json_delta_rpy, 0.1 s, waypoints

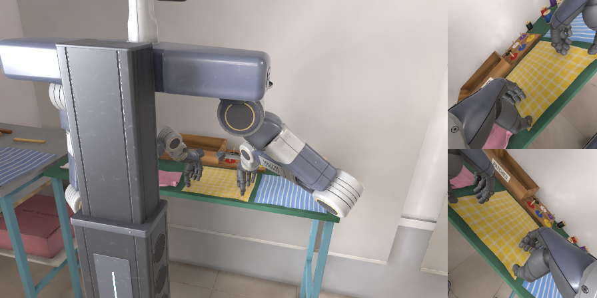R 385 -182 34, 1 1 -100, 97 25 1, 39, tips 15 20 124, 21 74 125, 4 74 125, -13 75 122, -28 77 109. L 389 3 34, 2 -1 -100, -96 27 -2, 40, tips 15 -19 124, 21 -74 125, 4 -74 125, -12 -75 122, -28 -77 109. Base. Camera -635 -315 631, 90 18 -40, 21 -98 4

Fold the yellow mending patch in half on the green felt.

{"right": {"position": {"x": 1.5, "y": -0.5, "z": -4.8}, "rotation": {"roll": -0.1, "pitch": 0.0, "yaw": 0.5}, "grip": 0.41, "thumb": {"thumb_x": 0.1, "thumb_y": -0.5, "thumb_z": 0.5}, "index": {"index_x": 0.0, "index_y": -0.1, "index_z": 0.0}, "middle": {"middle_x": -0.1, "middle_y": 0.0, "middle_z": 0.1}, "ring": {"ring_x": 0.0, "ring_y": 0.2, "ring_z": 0.0}, "little": {"little_x": 0.1, "little_y": -0.2, "little_z": 0.0}}, "left": {"position": {"x": 1.2, "y": 0.5, "z": -5.1}, "rotation": {"roll": 0.4, "pitch": 0.9, "yaw": 0.9}, "thumb": {"thumb_x": 0.1, "thumb_y": 0.5, "thumb_z": 0.0}, "index": {"index_x": 0.0, "index_y": 0.2, "index_z": 0.0}, "middle": {"middle_x": 0.0, "middle_y": -1.4, "middle_z": 0.1}, "ring": {"ring_x": 0.0, "ring_y": 0.5, "ring_z": 0.0}, "little": {"little_x": 0.1, "little_y": 0.2, "little_z": 0.0}}, "base": {"forward": 0.1, "left": -0.5, "turn_left": 0.0}}
